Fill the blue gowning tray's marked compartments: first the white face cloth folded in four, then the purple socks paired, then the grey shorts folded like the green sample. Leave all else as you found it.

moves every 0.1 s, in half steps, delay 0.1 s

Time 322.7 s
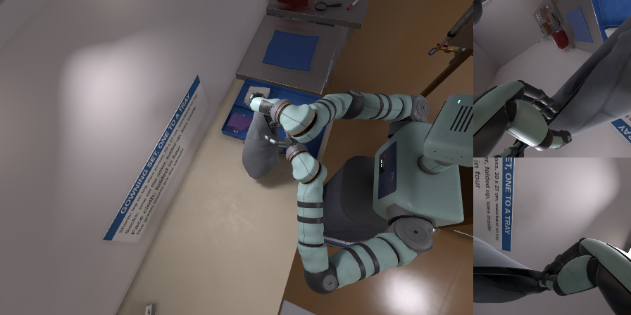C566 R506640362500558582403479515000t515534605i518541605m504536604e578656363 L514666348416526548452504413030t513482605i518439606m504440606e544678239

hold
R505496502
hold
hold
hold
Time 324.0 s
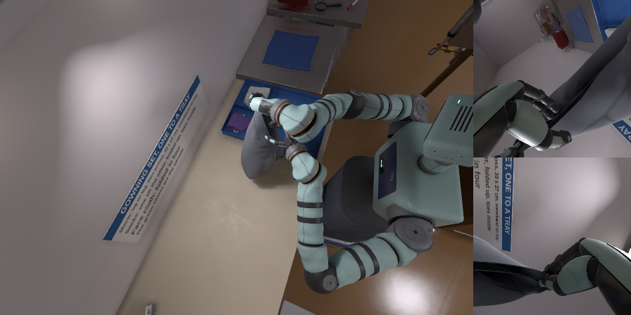C566 R506640362500558582403479515000t515534605i518541605m504536604e578656363 L514666348416526548452504413030t513482605i518439606m504440606e544678239

hold
hold
hold
hold
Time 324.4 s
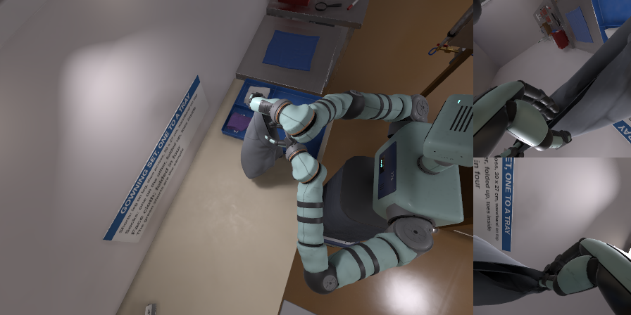C566 R506640362500558582403479515000t515534605i518541605m504536604e578656363 L514666348416526548452504413030t513482605i518439606m504440606e544678239

hold
hold
hold
hold
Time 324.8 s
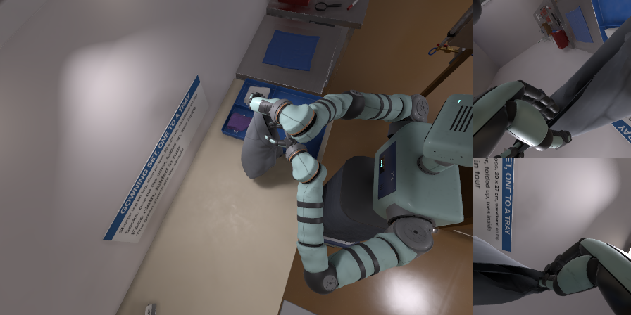C566 R506640362500558582403479515000t515534605i518541605m504536604e578656363 L514666348416526548452504413030t513482605i518439606m504440606e544678239

hold
hold
hold
hold
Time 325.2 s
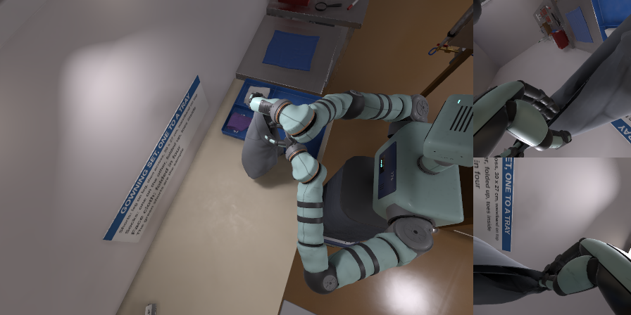C566 R506640362500558582403479515000t515534605i518541605m504536604e578656363 L514666348416526548452504413030t513482605i518439606m504440606e544678239

hold
hold
hold
hold
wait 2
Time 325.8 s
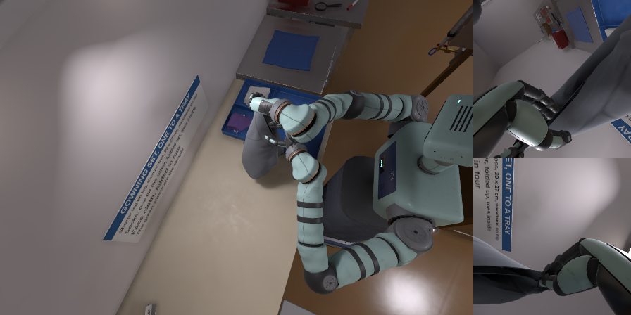C566 R506640362500558582403479515000t515534605i518541605m504536604e578656363 L514666348416526548452504413030t513482605i518439606m504440606e544678239

hold
hold
hold
hold
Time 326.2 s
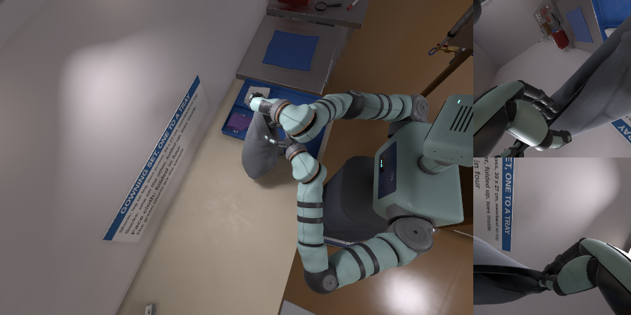C566 R506640362500558582403479515000t515534605i518541605m504536604e578656363 L514666348416526548452504413030t513482605i518439606m504440606e544678239

hold
hold
hold
hold
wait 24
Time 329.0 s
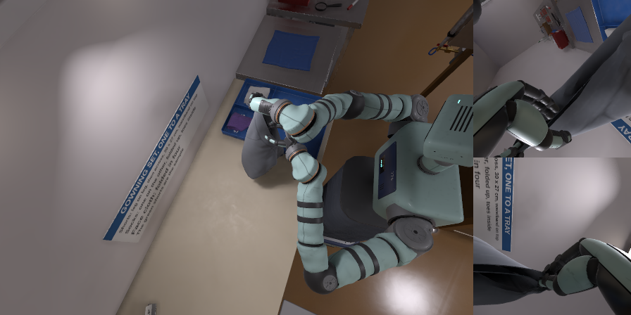C566 R506640362500558582403479515000t515534605i518541605m504536604e578656363 L514666348416526548452504413030t513482605i518439606m504440606e544678239

hold
hold
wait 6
L504496505498498501500
L504496509498494501500
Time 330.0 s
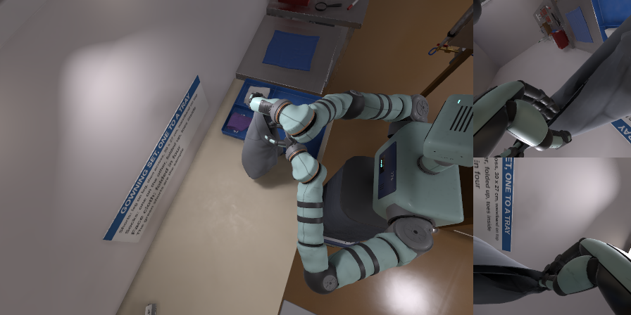C566 R506640362500558582403479515000t515534605i518541605m504536604e578656363 L514666348416526547452504412030t513482605i518439606m504440606e544678240

L505498511500490500500
L503498510500486500500
L500498509498484501500
L498498505498484501500
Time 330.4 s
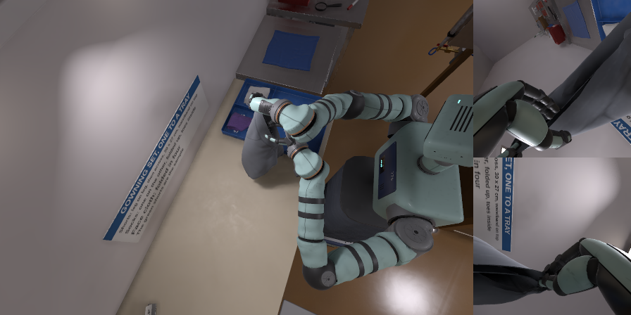C566 R506640362500558582403479515000t515534605i518541605m504536604e578656363 L514666350412526540460503409030t513482605i518439606m504440606e543677243

L495498504500484500500
L493498503500484500500
L490498503500486500500
L490498503500488500500
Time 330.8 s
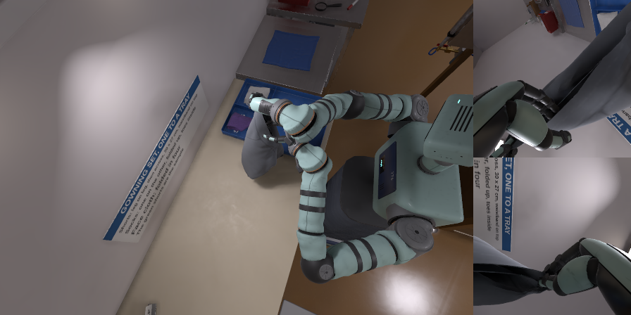C566 R506640362500558582403479515000t515534605i518541605m504536604e578656362 L511667350408526529471503404030t513482605i518439606m504440606e542676247

L490500503500490500500
L491500500501490502500
L494500501500492500500
L496500502500496500500
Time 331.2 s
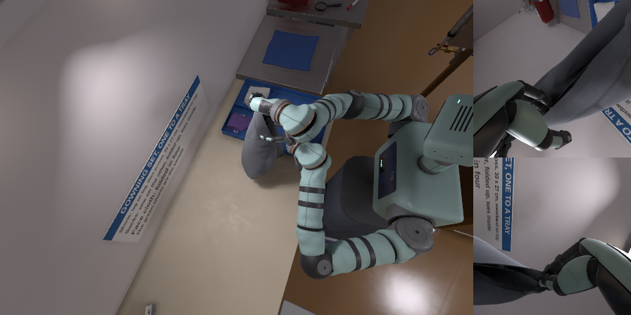C566 R506640362500558582403479515000t515534605i518541605m504536604e578656362 L508667350406526522478503402030t513482605i518439606m504440606e542676249

hold
L503498501500498500500
hold
hold
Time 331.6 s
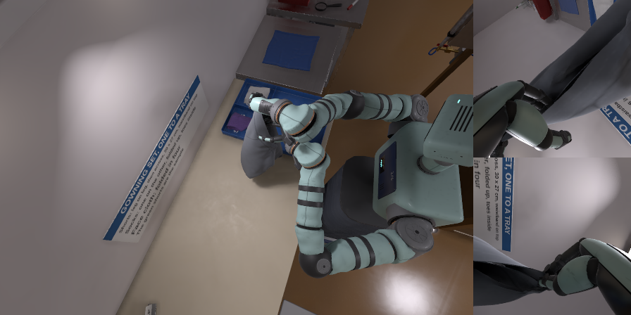C566 R506640362500558582403479515000t515534605i518541605m504536604e578656362 L507668350406526520480503402030t513482605i518439606m504440606e542676249

hold
hold
hold
hold
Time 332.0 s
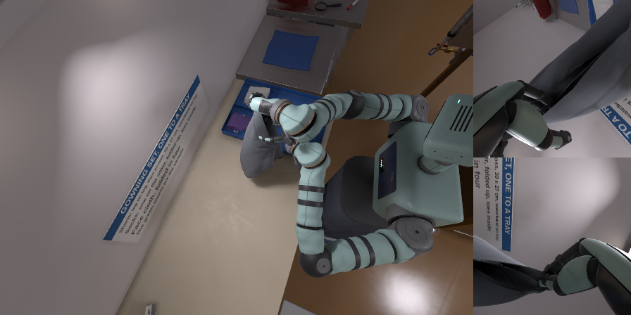C566 R506640362500558582403479515000t515534605i518541605m504536604e578656362 L507668350406526520480503402030t513482605i518439606m504440606e542676249

hold
hold
hold
hold
hold
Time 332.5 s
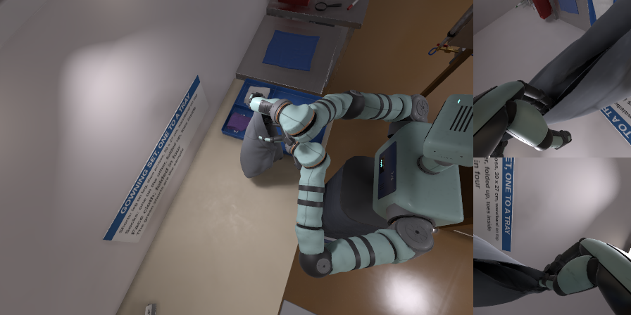C566 R506640362500558582403479515000t515534605i518541605m504536604e578656362 L507668350406526520480503402030t513482605i518439606m504440606e542676249

hold
hold
hold
hold
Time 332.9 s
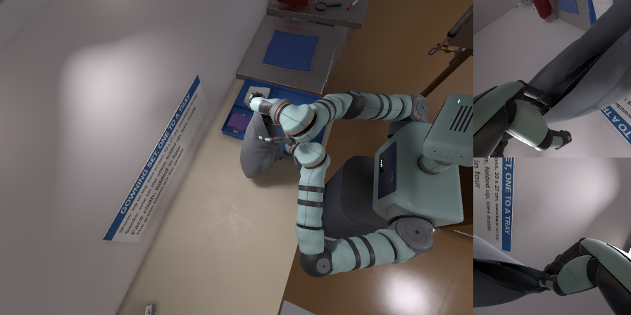C566 R506640362500558582403479515000t515534605i518541605m504536604e578656362 L507668350406526520480503402030t513482605i518439606m504440606e542676249

hold
hold
hold
hold
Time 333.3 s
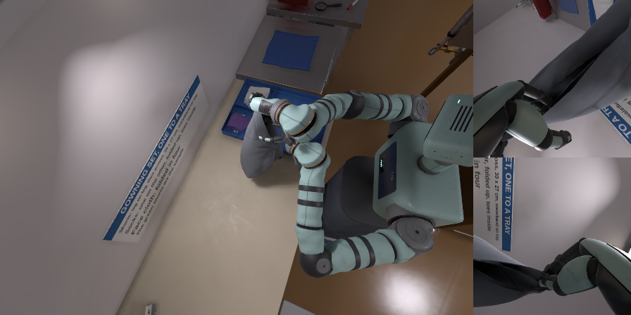C566 R506640362500558582403479515000t515534605i518541605m504536604e578656362 L507668350406526520480503402030t513482605i518439606m504440606e542676249

hold
L502498499
L499502494
L498506492
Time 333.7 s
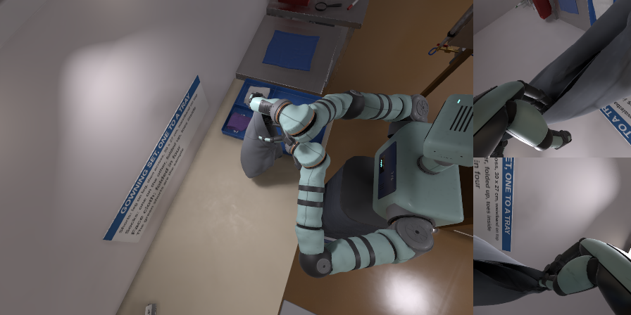C566 R506640362500558582403479515000t515534605i518541605m504536604e578656362 L507668349406526520480503402030t513482605i518439606m504440606e542677248

L498508492
L500510491
L501514493500498500500
L504516494
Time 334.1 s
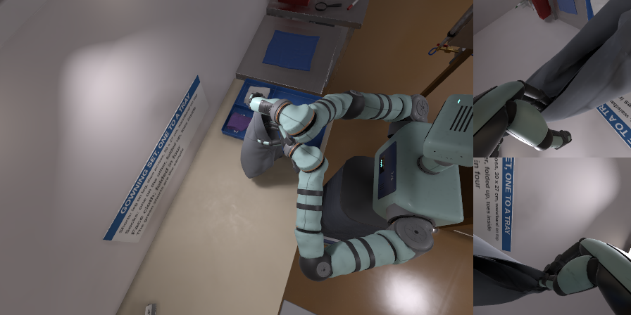C566 R506640362500558582403479515000t515534605i518541605m504536604e578656362 L506671347406526520480503402030t513482605i518439606m504440606e542679246

L506516495498498501500
L505518496499496498500
L505520497
L508518498500498500500
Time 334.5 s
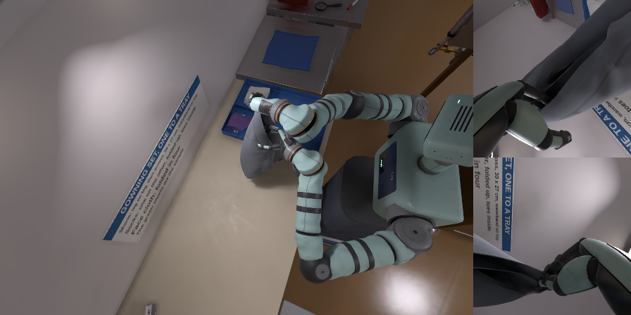C566 R506640362500558582403479515000t515534605i518541605m504536604e578656362 L506675345405527518483503402030t513482605i518439606m504440606e542682245

L507518497500498500500
L507518497499498498500
L508518498499496498500
L508518498
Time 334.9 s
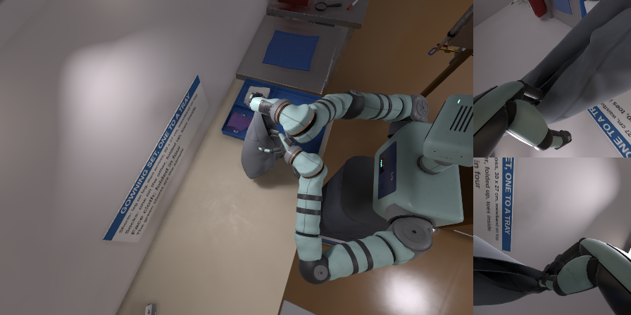C566 R506640362500558582403479515000t515534605i518541605m504536604e578656362 L507680344405528516484503401030t513482605i518439606m504440606e541685244

L508518498499498498500
L508516498
L507514501500498500500
L507512501
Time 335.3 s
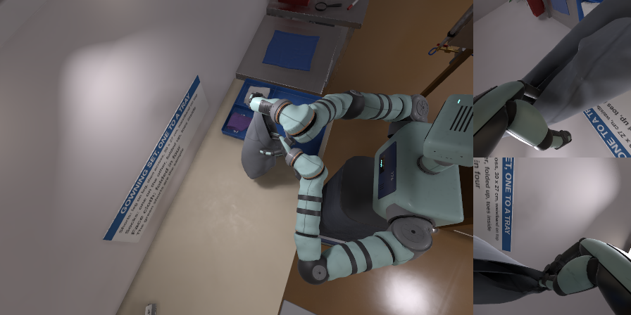C566 R506640362500558582403479515000t515534605i518541605m504536604e578656362 L508685343405529515486503401030t513482605i518439606m504440606e541687244

L507508501
L504502500498498501500
hold
hold
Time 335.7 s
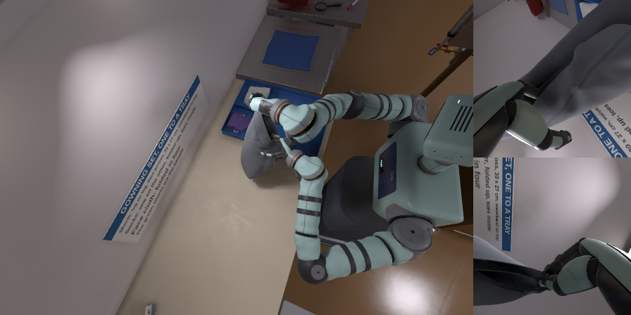C566 R506640362500558582403479515000t515534605i518541605m504536604e578656362 L508687343405529513487503401030t513482605i518439606m504440606e541688244

hold
hold
hold
hold
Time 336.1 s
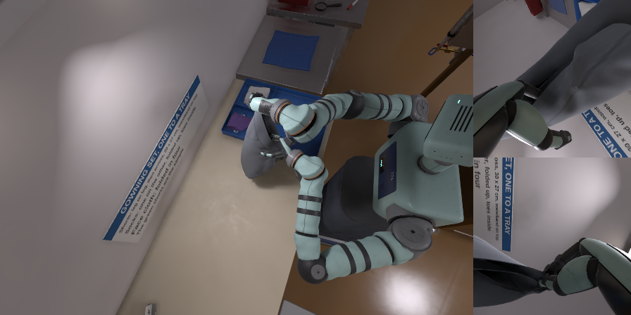C566 R506640362500558582403479515000t515534605i518541605m504536604e578656362 L508687343405529513487503401030t513482605i518439606m504440606e541688244

hold
hold
hold
hold
